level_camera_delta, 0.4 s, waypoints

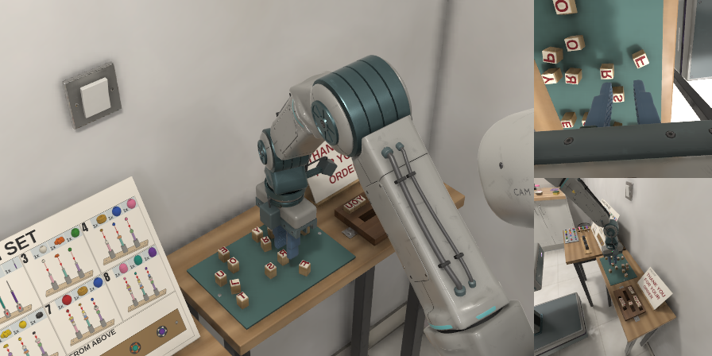R 5 993 987, 0 100 0, 62 0 -79, 24. Base. Camera 1056, -2 64 76, 100 3 0

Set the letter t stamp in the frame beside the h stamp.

R440505438500501500500 B500500500
